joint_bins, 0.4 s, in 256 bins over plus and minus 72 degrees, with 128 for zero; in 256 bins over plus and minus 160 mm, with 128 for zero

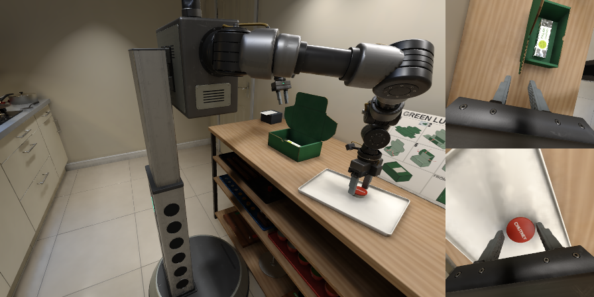R joints 85 44 -123 84 -54 0 -140, 520 -409 31, 0 0 -100, 100 0 0, 68. L joints 104 23 -127 68 -44 37 -123, 655 200 220, 0 -37 -93, -100 0 0, 36. Torso joints 870. Base. Camera -210 -781 499, 39 82 -42, 90 -43 -1

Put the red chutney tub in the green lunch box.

125 127 128 125 130 128 127 150 128 128 128 128 128 128 128 83 128 128 128 128
